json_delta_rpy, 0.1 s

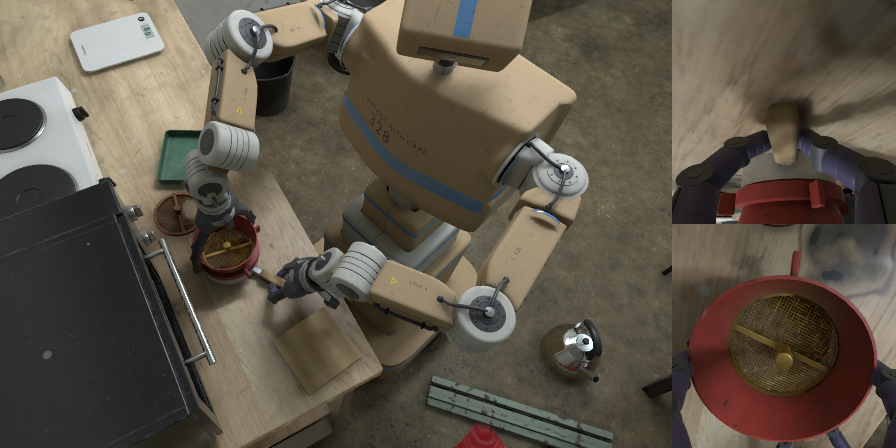R 484 -126 879, 1 0 -100, -100 -2 -1, 123, tips 0 -73 146, 0 67 145. L 449 -7 820, 15 -55 -82, 96 27 0, 15, tips 0 16 146, 0 -15 146. Base. Camera 698 358 1823, -38 -33 -87, -72 69 5

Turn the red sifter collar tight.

{"right": {"position": {"x": -0.1, "y": -0.2, "z": -0.6}, "rotation": {"roll": 0.1, "pitch": -0.1, "yaw": -11.7}, "grip": 0.86}, "left": {"grip": 0.00}}
